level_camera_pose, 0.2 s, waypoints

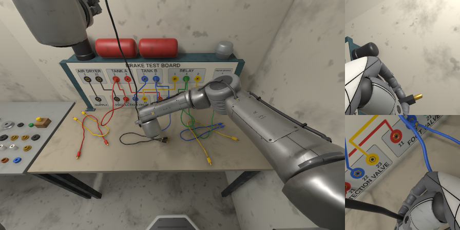R -205 613 510, -82 47 31, 54 48 69, 0, tips 19 47 123, 19 58 125, 7 48 69, -11 45 61. L -186 36 494, 49 -11 86, 84 -21 -51, 0, tips 18 -39 122, 19 -62 123, 7 -48 68, -11 -47 60. Base. Head -1 47. Camera 704, 0 73 68, 100 0 0
R449653377418547531554548569000t500500500i500500500m500500500r500500500 L454509373549489586584479449000t500500500i500500500m500500500r500500500 B500500500 E500500

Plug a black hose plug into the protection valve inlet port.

Rt501511495i502490494m500500499r500500499 L454499373546479586586485450000t505470482i506527480r500501500
